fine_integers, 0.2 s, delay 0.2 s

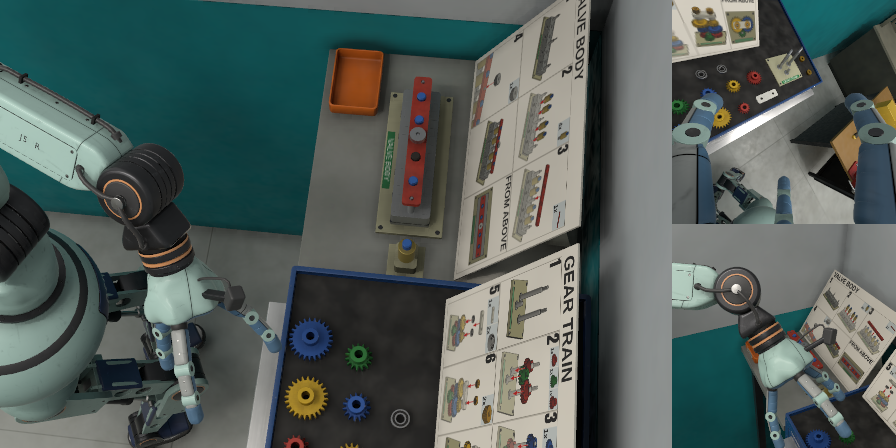R 197 -398 333, -4 -68 -73, -99 -6 11, 142, tips 0 -82 147, 71 41 147, -71 41 147. Base. Camera 252 -760 1458, 13 39 -91, 92 -40 -4
19659,-39755,33271,18499,-16610,6075,14210,0,-8180,14669,7073,4073,14675,-7074,4073,14674,0,0,0

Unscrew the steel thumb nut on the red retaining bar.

19624,-39717,33306,18487,-16608,6072,14210,0,-8180,14669,7073,4070,14675,-7073,4070,14675,7789,-1203,0
